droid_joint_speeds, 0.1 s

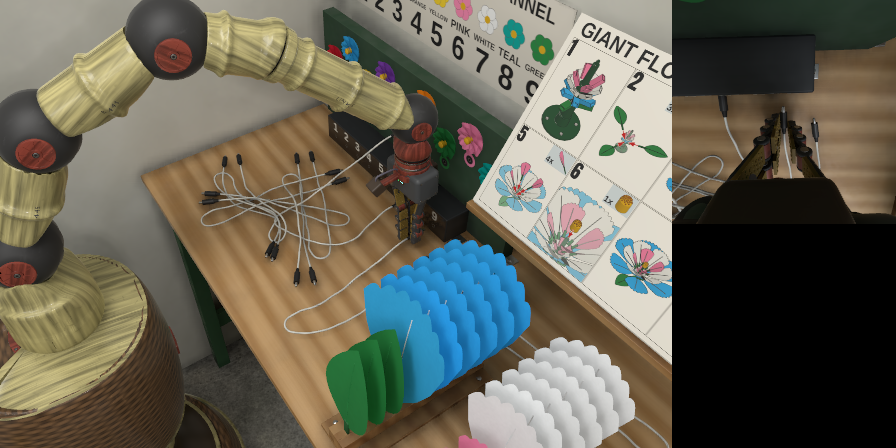R joints 12 26 26 74 1 50 -17, 693 -136 37, 5 0 -100, 9 -100 0, 11. Torso joints 75. Camera 179 -831 919, 32 63 -71, 88 -48 -4

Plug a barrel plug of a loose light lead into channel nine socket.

[-0.02, 0.10, -0.04, -0.11, 0.00, 0.05, 0.02, 1.00, 0.000]
